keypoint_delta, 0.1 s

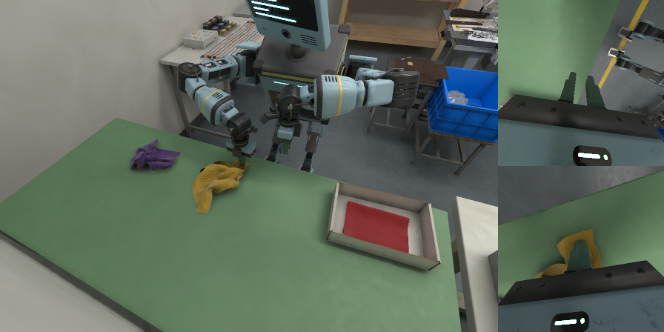R -66 736 698, -1 100 -1, 89 1 -46, 0. L 110 608 644, 1 100 0, 34 0 94, 20. Base. Camera 751, -4 73 68, 100 5 0

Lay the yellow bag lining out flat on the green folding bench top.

R508501519496501502504501498 L500500500 B500500500
